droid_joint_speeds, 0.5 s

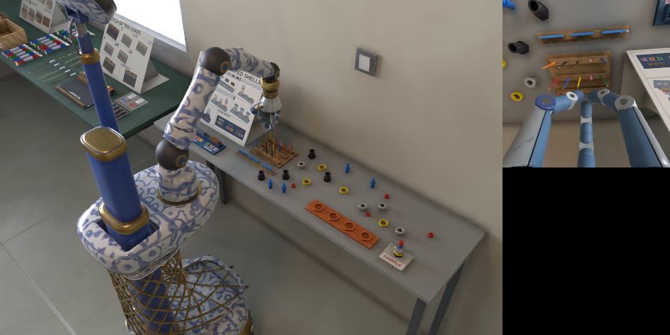R joints 3 34 6 93 -4 54 -52, 553 6 915, -3 0 -100, 56 83 -2, 8, tips 0 -13 146, 10 6 145, -10 6 145. Torso joints 516. Base. Camera -623 -1099 2099, 52 55 -66, 70 -72 -4

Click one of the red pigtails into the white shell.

[0.30, 0.27, 0.07, -0.37, -0.07, 0.08, -0.66, 0.91, 0.000, -0.013, 0.007, 0.016, 0.007, 0.010, -0.015, 0.011, 0.010, 0.000, 0.000, 0.000, 0.000]
